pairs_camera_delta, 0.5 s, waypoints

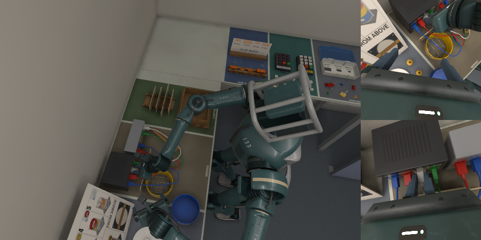R -214 241 1193, -65 28 71, 18 -85 49, 16. L -131 342 1010, -31 -4 95, 88 -38 27, 110. Base. Camera 1221, 4 -50 -87

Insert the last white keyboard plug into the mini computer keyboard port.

R: position x=+2 y=+1 z=+2 rotation rx=-0.1 ry=-0.9 rz=+0.6 grip=-16 | L: position x=-2 y=+1 z=+2 rotation rx=-0.2 ry=+0.4 rz=+0.3 | base forward=+1 left=+1 turn_left=+0.0
